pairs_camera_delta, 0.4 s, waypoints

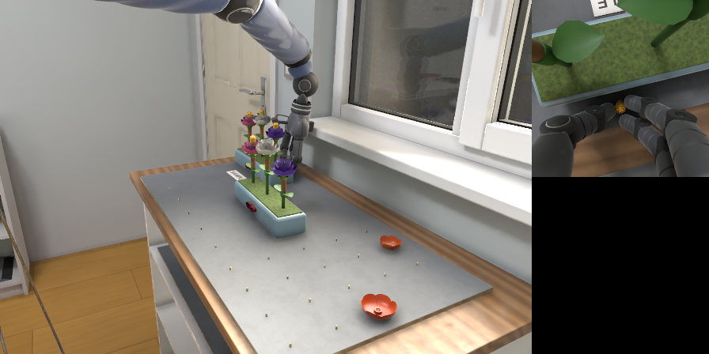R 77 -34 1337, -16 92 36, -17 -39 91, 8, tips 0 -18 177, 15 15 178, -15 9 178. Base. Camera 469, 0 -94 -35

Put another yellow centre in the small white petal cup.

position x=+0 y=-11 z=-4 grip=-8 thumb thumb_x=+0 thumb_y=+7 thumb_z=-2 index index_x=+0 index_y=-6 index_z=-2 middle middle_x=+0 middle_y=-2 middle_z=+0 | base forward=+0 left=+0 turn_left=+0.0
